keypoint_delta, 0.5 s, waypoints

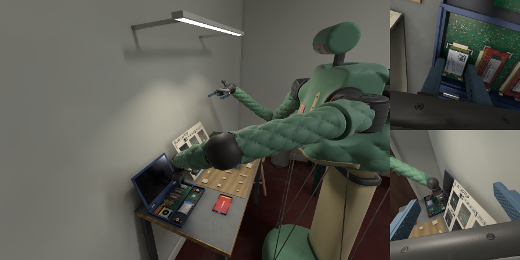R 143 297 1374, -73 14 -67, -68 -2 73, 110. L -129 743 907, -5 98 21, -45 17 -88, 32. Base. Camera 771, -2 38 92, 100 6 0

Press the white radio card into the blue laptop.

R500500500500500499500500499 L503492514502497503477511454 B500500500
